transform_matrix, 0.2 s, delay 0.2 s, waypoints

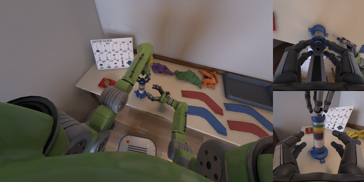R 513 -42 140, 42 91 0, 91 -42 0, 76, tips 18 -46 146, 18 45 147, -18 46 147, -18 -46 147. L 551 39 222, 0 0 -100, 9 -100 0, 29, tips 19 22 147, 18 -23 147, -18 -23 147, -18 23 147. Base. Camera 101 11 788, 52 9 -85, 16 -99 0
right matrix: 0.001 0.907 0.422 0.513 0.001 -0.422 0.907 -0.042 1.000 -0.001 -0.001 0.140; gripper: 0.076; thumb: 0.018 -0.046 0.146; index: 0.018 0.045 0.147; middle: -0.018 0.046 0.147; ring: -0.018 -0.046 0.147
left matrix: 0.996 0.085 0.000 0.551 0.085 -0.996 0.003 0.039 0.000 -0.003 -1.000 0.222; gripper: 0.029; thumb: 0.019 0.022 0.147; index: 0.018 -0.023 0.147; middle: -0.018 -0.023 0.147; ring: -0.018 0.023 0.147
base: 0.000 0.000 0.000

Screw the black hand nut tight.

right matrix: 0.002 0.907 0.421 0.514 -0.002 -0.421 0.907 -0.042 1.000 -0.002 0.001 0.140; index: 0.018 0.046 0.147
left matrix: 0.999 0.037 -0.002 0.551 0.037 -0.999 0.005 0.039 -0.002 -0.005 -1.000 0.223; gripper: 0.015; thumb: 0.019 0.014 0.147; index: 0.018 -0.015 0.147; middle: -0.018 -0.013 0.147; ring: -0.018 0.014 0.147
